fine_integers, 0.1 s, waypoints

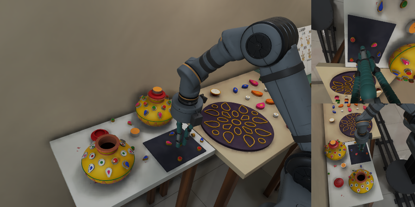R 499 -107 807, 2 -4 -100, 62 78 -1, 15. Base. Camera 69 353 1426, 64 -49 -59, -56 -82 7
49862,-10738,80748,10267,29321,-415,1460,0,0,0

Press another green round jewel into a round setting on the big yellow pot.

48605,-4009,82947,8764,28963,-1330,0,-2,21,0
